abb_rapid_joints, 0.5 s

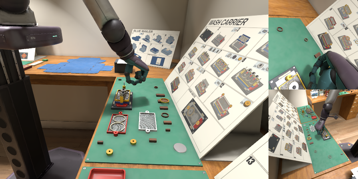R joints 23 56 24 101 53 7 -104, 556 40 949, -6 -5 -100, 77 63 -8, 0, tips 17 36 106, 19 54 108, 6 45 64, -10 42 57, -22 41 53. Torso joints 856. Base. Camera 690 -547 1186, -21 89 -39, 97 24 3
MoveAbsJ [23.5,56.4,24.2,101.4,52.6,6.6,-104.3], vmax, fine, tool0;
g_MoveTo 0.0;
Set_thumb [17.2,35.6,106.5];
Set_index [19.2,53.6,107.8];
Set_middle [6.4,44.9,64.4];
Set_ring [-10.1,41.8,57.4];
Set_little [-21.6,40.8,52.6];
Set_torso [855.5];
Set_base [0.0,0.0,0.0];

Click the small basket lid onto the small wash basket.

MoveAbsJ [37.2,59.6,28.3,104.7,47.5,6.4,-111.4], vmax, fine, tool0;
g_MoveTo 0.1;
Set_thumb [17.7,39.3,105.0];
Set_index [19.9,49.9,105.7];
Set_middle [6.5,44.9,64.3];
Set_ring [-10.5,41.3,57.6];
Set_little [-21.1,40.8,52.7];
Set_base [-0.2,0.0,0.0];
